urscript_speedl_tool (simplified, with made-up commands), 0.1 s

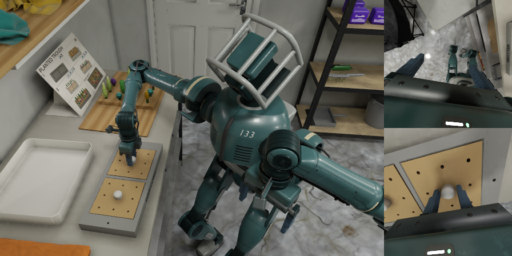R -231 899 826, -1 100 0, 14 0 99, 40. L 182 608 397, 0 100 0, -70 0 71, 110. Base. Camera 960, 1 66 75, 100 -2 0

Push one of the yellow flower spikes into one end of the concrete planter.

right: speedl(in_tool([0.003, 0.014, -0.109, 0.00, 0.00, 0.09]), a=5)
right: rq_move(162)
left: speedl(in_tool([0.000, 0.000, 0.000, 0.00, 0.00, 0.00]), a=5)
left: rq_move(0)
set_base([0.000, 0.000, 0.00])
